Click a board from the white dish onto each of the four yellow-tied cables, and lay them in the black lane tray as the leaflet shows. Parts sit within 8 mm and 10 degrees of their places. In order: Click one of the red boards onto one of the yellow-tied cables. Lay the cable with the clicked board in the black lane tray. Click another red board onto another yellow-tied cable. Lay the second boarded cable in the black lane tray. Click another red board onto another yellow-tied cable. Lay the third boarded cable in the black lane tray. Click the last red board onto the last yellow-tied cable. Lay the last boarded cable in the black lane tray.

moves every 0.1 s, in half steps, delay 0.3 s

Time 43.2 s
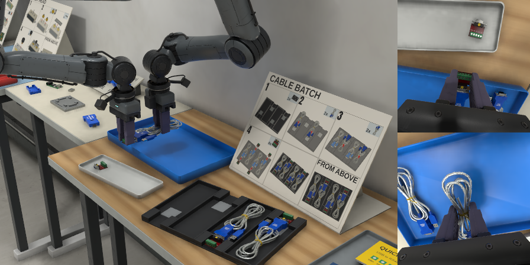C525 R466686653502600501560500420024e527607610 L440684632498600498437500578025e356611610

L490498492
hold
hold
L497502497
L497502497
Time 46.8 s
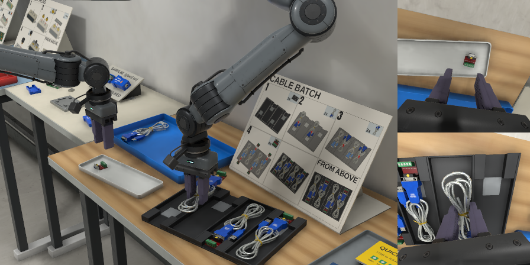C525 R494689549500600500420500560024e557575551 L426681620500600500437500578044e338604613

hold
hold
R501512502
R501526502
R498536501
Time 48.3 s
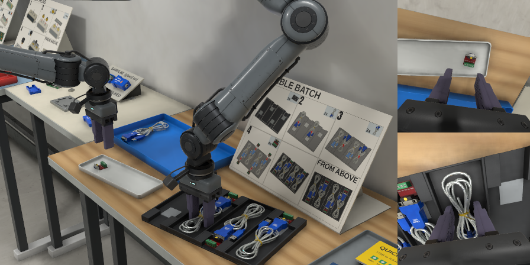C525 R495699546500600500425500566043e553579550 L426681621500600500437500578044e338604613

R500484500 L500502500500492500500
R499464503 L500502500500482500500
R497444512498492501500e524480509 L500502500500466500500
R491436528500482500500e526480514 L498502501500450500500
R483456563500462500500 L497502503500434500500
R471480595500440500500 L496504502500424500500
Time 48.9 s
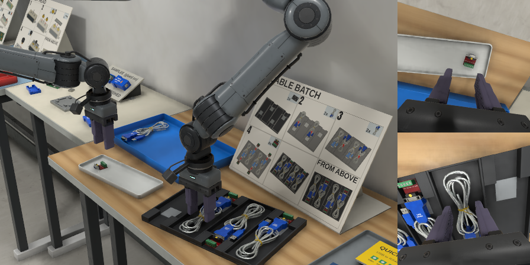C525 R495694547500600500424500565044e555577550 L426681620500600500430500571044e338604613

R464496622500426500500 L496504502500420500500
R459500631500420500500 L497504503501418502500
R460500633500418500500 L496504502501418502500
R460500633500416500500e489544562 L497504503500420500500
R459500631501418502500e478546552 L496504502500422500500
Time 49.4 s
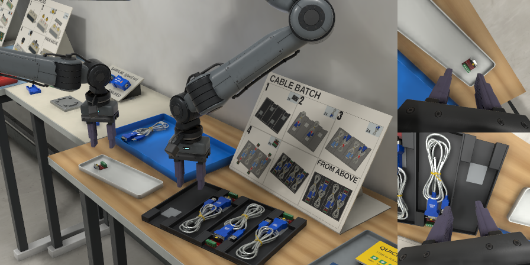C525 R486686574500600500401500512044e558581561 L425682621500600500400500503044e340605607

R462500628500420500500e457550531 L496504502501422502500
R461500626498420501500e431562516 L498506501503420501500
R460500628498418501500e409570518 L498506501502420499500
R463502629498416501500 L496504502500420500500
R459502631498416501500 L496504502500420500500e532496450
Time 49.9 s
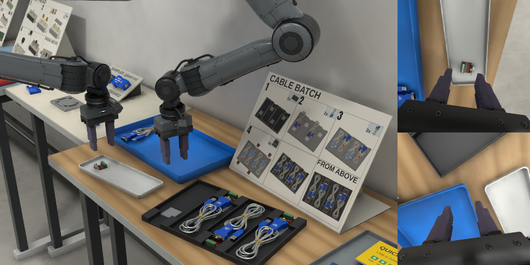C525 R476686607501600500417501445044e552592571 L424683622500600500422500438044e344605600

R460500633500416500500 L497506503501418502500
R459498631500416500500 L495504504501418502500
R461500630500416500500 L498504501500420500500
R459500631500418500500 L496506500500422500500e546480442
R464498622500424500500 L498504501501430502500
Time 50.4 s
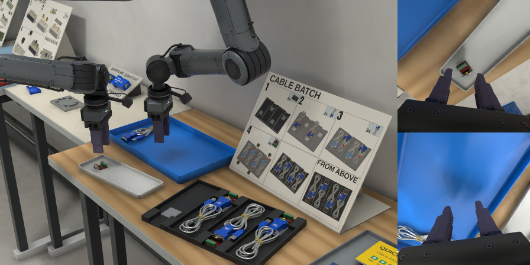C525 R465686643500600500482500402044e525610585 L423684622500600500489500401044e353604586

R469498609500432500500 L497502503503442501500
R479500578502450499500 L500502500502460499500
R485500549502470499500 L499502498500476500500
R492500521500486500500 L499500498500488500500
L500500500
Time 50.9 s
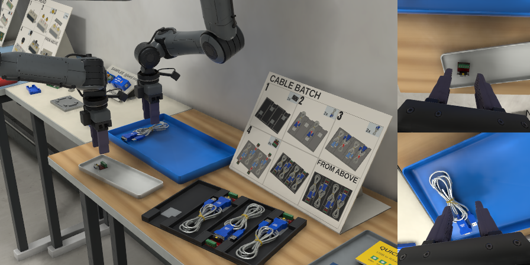C525 R455686676500600500551500414044e512607623 L422685622500600500552500415044e366599571

hold
hold
hold
hold
hold
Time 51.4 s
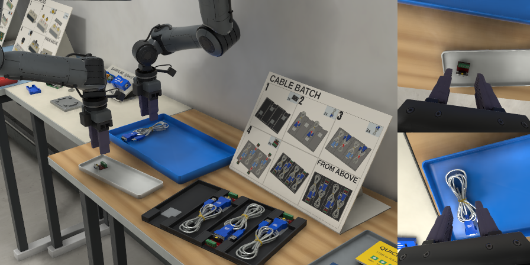C525 R453686680500600500559500419044e509604630 L422685622500600500558500419044e368598568

R502500499
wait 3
R499516503500498500500 L500516500500500500493
R500534504500496500500 L500532500
R500548504500496500500 L500548500e513500499
R499556503501496502500 L500556500e516502501
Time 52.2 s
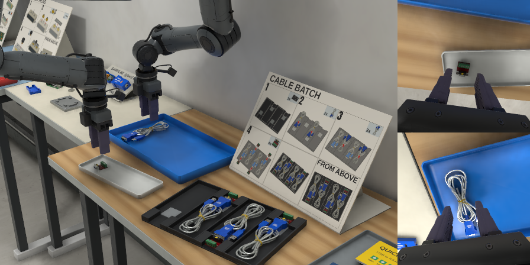C525 R454687680500600500560500420044e510604630 L422687622500600500558500419044e369598568

R499544503 L498544501
R501524502500500500460 L500524500500500500463
R500510500500500500460 L500510500
R499502498502500499460
hold
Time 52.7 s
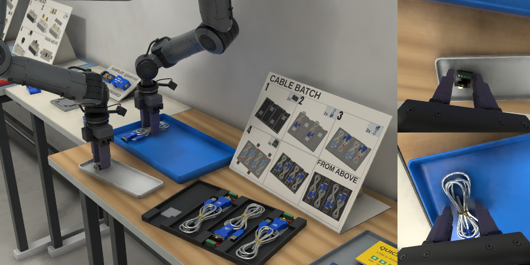C525 R454699681500600499561499421044e508603632 L422698622500600500558500419025e372598568

R500500500500500500500
R501500502500500500465
hold
hold
hold
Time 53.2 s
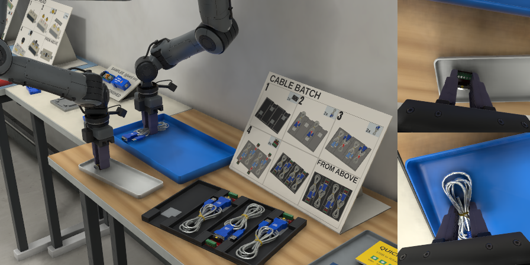C525 R454699681500600500562500421024e508603632 L422698622500600500558500419025e372598568

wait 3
R500496500 L500484500
R498492501 L500464500500502500500
R498486501 L500440504500512500500
R500478500 L497428508500526500500e450516534
R502472499 L495448513500552500500e439526559
R500466500498500501500 L495478518498578501500e437528573
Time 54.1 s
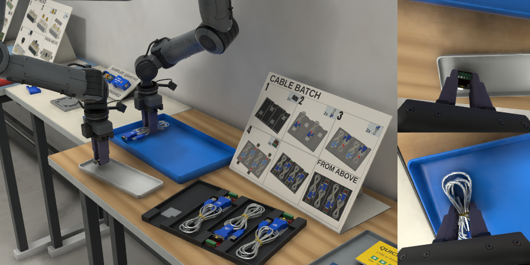C525 R453697681500600500561500421023e509603632 L422691623500600500555500417025e369598568

R499466498 L494496525498596501500e438522577
R495468494 L493500528500602500500e441512569
R491476484 L491500524500604500500
R488484475 L493498523499606498500
R487492471500502500500 L494498525497606499500
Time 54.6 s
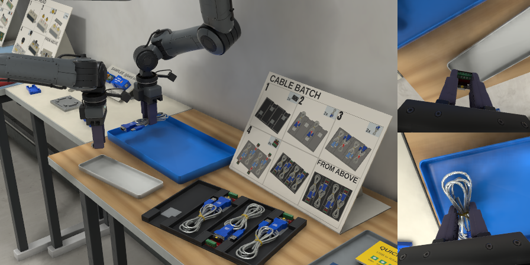C525 R453689680500600500561500421023e510604630 L421684628500600500484500401025e352604587

R486496469 L494500525498604501500
R485496472 L495500527500604500500
R488496479 L494500525499604498500
R493500485 L494500525499604498500
R496500491 L494500525500604500500
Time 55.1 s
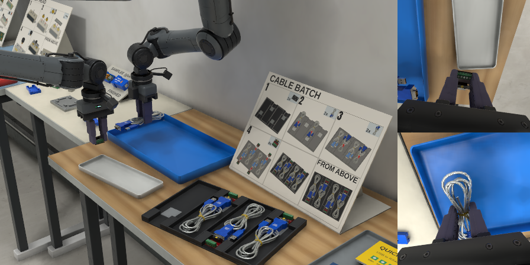C525 R450686674500600500561500421023e509606626 L419684634499600500412499452025e344604595

R498500496500502500500 L492500526500604500500
L494500525498598501500
L502500523498580501500
L509500524500560500500
L517500523499534498500
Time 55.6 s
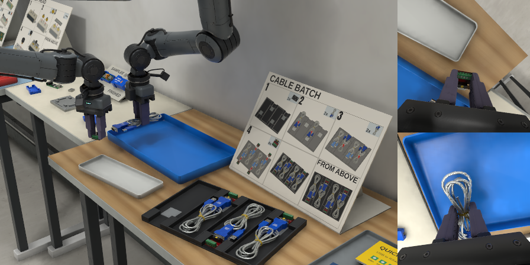C525 R448686671500600500560500420023e509607624 L417684642500600501412499548025e342603597

L522500519
L516500510
L504498505501500502500
hold
L500500500
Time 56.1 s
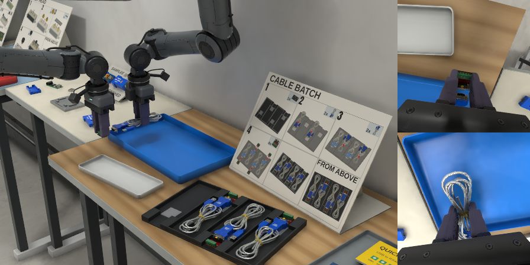C525 R449686671500600500560500420023e509607624 L421684647500600500437500577025e347606599

hold
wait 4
L504502505
L509502509
L509500511
L508500507
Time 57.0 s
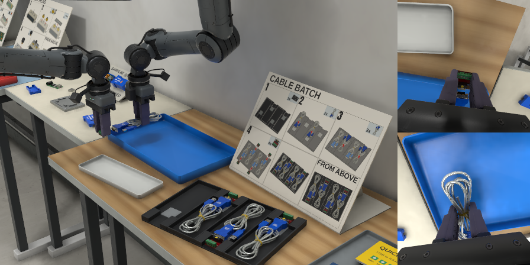C525 R448686671500600500560500420023e509607624 L421684648499600500437500577025e348607600

L506500504
L506500504
hold
L500500504
L499502503
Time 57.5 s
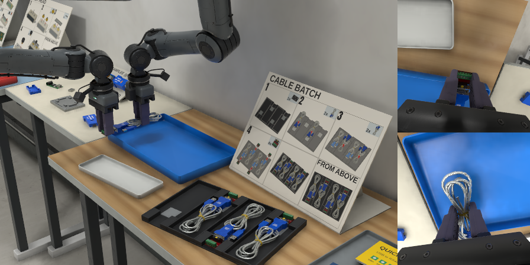C525 R448686671500600500560500420023e509607624 L423684649499600500437500577025e350608601

L503504501
L508502503
L511498510
L517498512
L520498515501500497500
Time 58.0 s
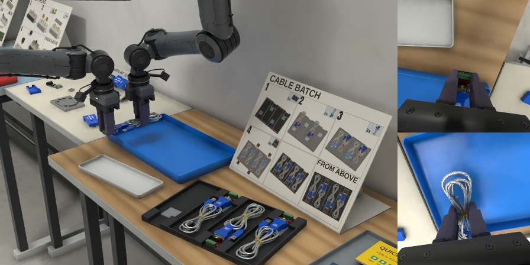C525 R449686671501600500560500420023e509607624 L424684650499600500437500577025e351608602

L520498515
R488498492 L518496516
hold
hold
L506494504
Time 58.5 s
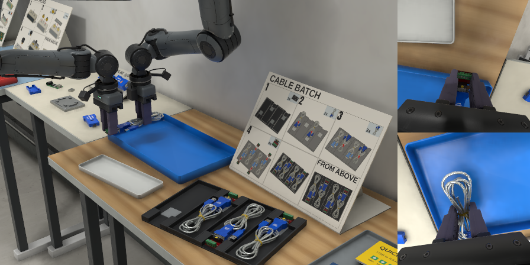C525 R450686672502600501560500420023e509607625 L426685652498600499437500578025e355610603

L497494497
L490496492
L487498491
L490498493
L496500495
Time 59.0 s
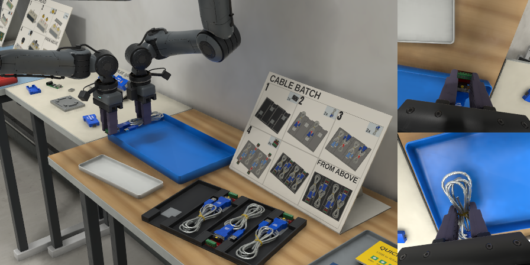C525 R450686671501600501560500420023e509607624 L425684651498600499437500578025e353609602

R503500503500500500500
hold
hold
L500502500
L503502503500500500519
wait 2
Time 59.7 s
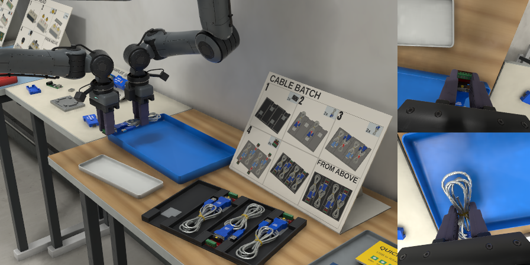C525 R448686670500600500561500420023e508607624 L423684650500600500437500577025e350608601

hold
hold
hold
L499498498500500500540
L490496492500500500540
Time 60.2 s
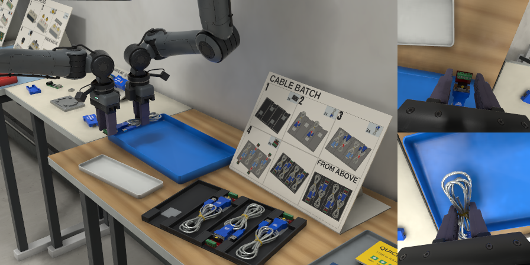C525 R448686671500600500560500420023e509607624 L424684650500600500437500577044e351608602

R501500497 L476492480500500500536
R507500486 L456480465
R514500467500498500500 L444464455
R524500436500496500500 L447444456
R537500408500494500500 L458432466
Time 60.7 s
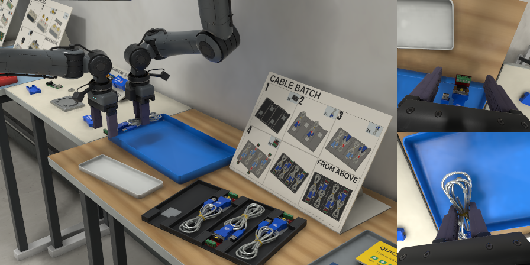C525 R448686671500600500560500420023e509607624 L421683648500600500437500577084e348607600

R547500391500494500500 L477444478
R551502380500492500500 L488464488
R551502376500492500500 L493482494
R552500373498492501500 L497494499
R553500375498492501500
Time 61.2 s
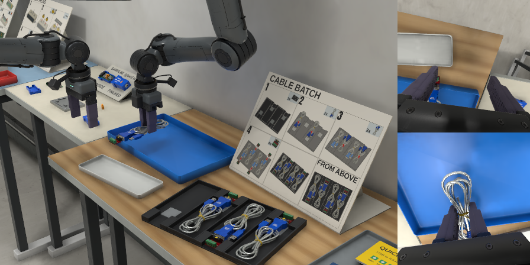C525 R456686651500600500563500423023e521609610 L409669638501600500437500577094e337597587

R552500377500492500500
R547500382500494500500
R543500388500494500500
R543502392500494500500
R544506394500494500500
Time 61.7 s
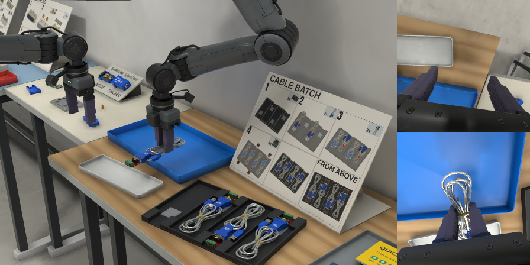C525 R471686617500600500569500428023e547599595 L408666638500600500437500577094e337596585

R544510394498494501500
R543512397498494501500e507492506
R537512413500496500500e502502475
R526508437502496499500e501502464
R514506467e500502471
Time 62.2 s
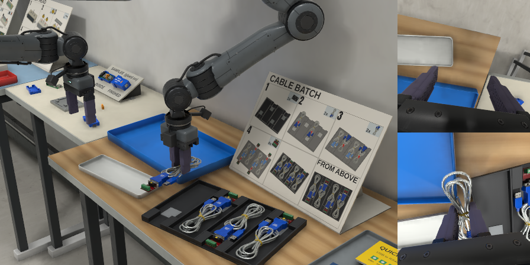C525 R484688584500600500574500433023e560587601 L408666638500600500437500577094e337596585

hold
R500500500
hold
hold
R498512501e498502486
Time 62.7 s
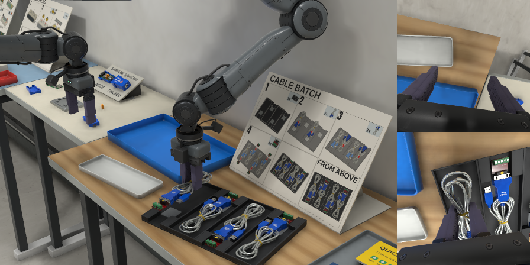C525 R489689572501600501576500434023e560587595 L408666638500600500437500577094e337596585

R496526502e496504473
R497536499e493508470
R500540500e490510474
R500532500e492508484
R500518500498500501521
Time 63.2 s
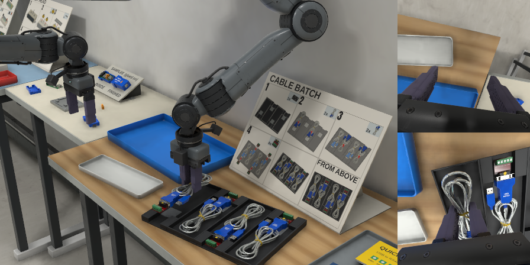C525 R489693573501600500576500435023e559589590 L408666638500600500437500577094e337596585

R500508500
R500502500500500500500 L500500500
hold
hold
hold
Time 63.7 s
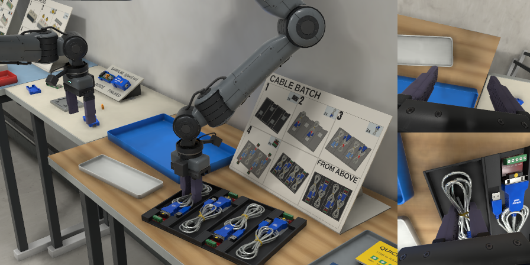C525 R489699573501600500576500435023e558590588 L408666638500600500437500577094e337596585

hold
hold
R500482500
R500460500500500500540
R501432497500500500540e524474489
R500408500500500500540e529466467
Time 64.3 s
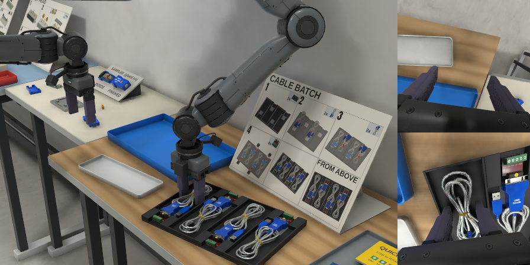C525 R489699573501600500576500435044e558590588 L408666638500600500437500577094e337596585

R499396498500500500540e524466452
R500398500502500499534e513476448
R503422501e502486457
R504452498e497498475
R501478502
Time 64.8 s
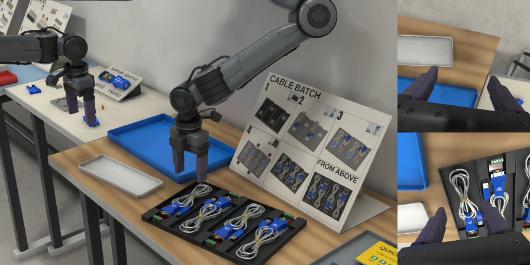C525 R488676573500600500576500434081e564581579 L408666638500600500437500577094e337596585

hold
hold
hold
hold
hold
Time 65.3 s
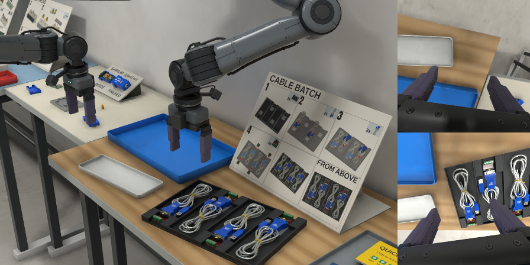C525 R488667573500600501576500434094e564581576 L408666638500600500437500577094e337596585

hold
hold
hold
hold
hold
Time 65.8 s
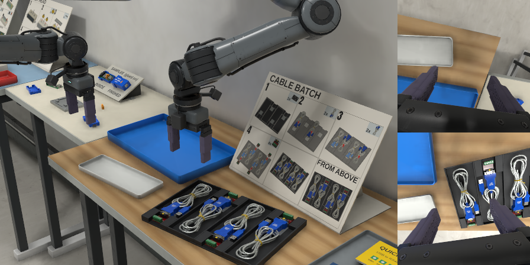C525 R489667573501600501576500434094e564581576 L408666638500600500437500577094e337596585

hold
hold
hold
hold
hold
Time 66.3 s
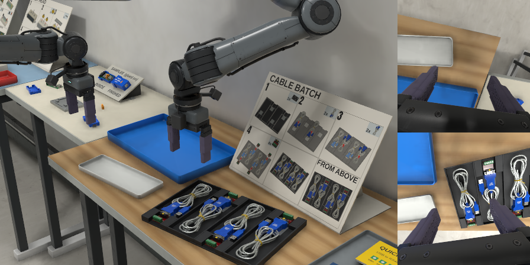C525 R489667573501600501576500434094e564581576 L408666638500600500437500577094e337596585

done
